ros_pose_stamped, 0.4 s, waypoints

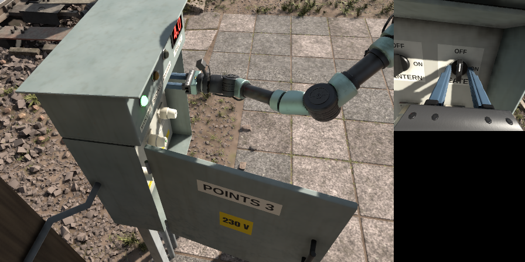R 568 -483 1162, 70 -71 0, -71 -70 0, 36. Camera 871 288 1791, -32 -59 -74, -83 55 -7
pose: {position: {x: 0.5679, y: -0.4835, z: 1.1617}, orientation: {x: 0.654, y: -0.272, z: 0.652, w: 0.273}}
gripper: {position: 0.0359}

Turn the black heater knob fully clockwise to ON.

pose: {position: {x: 0.5684, y: -0.4832, z: 1.1611}, orientation: {x: 0.651, y: -0.271, z: 0.654, w: 0.274}}
gripper: {position: 0.0000}
